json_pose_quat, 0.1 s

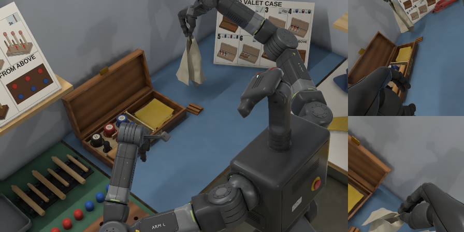R 655 -305 332, 0 0 -100, 100 4 0, 0, tips 14 40 125, 24 46 124, 6 49 126, -10 43 56, -22 42 51. L 439 166 193, 0 0 -100, -64 77 0, 33, tips 15 -23 125, 24 -70 125, 6 -71 125, -10 -40 66, -22 -39 60. Base. Camera -484 926 1496, 51 -51 -69, -73 -68 -5
{"right": {"position": [0.655, -0.305, 0.332], "rotation": [0.002, -0.692, -0.722, 0.001], "gripper": 0.000, "thumb": [0.014, 0.040, 0.125], "index": [0.024, 0.046, 0.124], "middle": [0.006, 0.049, 0.126], "ring": [-0.010, 0.043, 0.056], "little": [-0.022, 0.042, 0.051]}, "left": {"position": [0.439, 0.166, 0.193], "rotation": [0.001, -0.342, 0.940, 0.001], "gripper": 0.033, "thumb": [0.015, -0.023, 0.125], "index": [0.024, -0.070, 0.125], "middle": [0.006, -0.071, 0.125], "ring": [-0.010, -0.040, 0.066], "little": [-0.022, -0.039, 0.060]}, "base": [0.000, 0.000, 0.000]}

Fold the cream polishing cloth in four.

{"right": {"position": [0.635, -0.291, 0.345], "rotation": [0.002, -0.663, -0.749, 0.001], "thumb": [0.018, 0.069, 0.110], "index": [0.018, 0.034, 0.118], "middle": [0.004, 0.033, 0.116], "ring": [-0.010, 0.044, 0.056], "little": [-0.021, 0.042, 0.051]}, "left": {"index": [0.023, -0.071, 0.125]}}
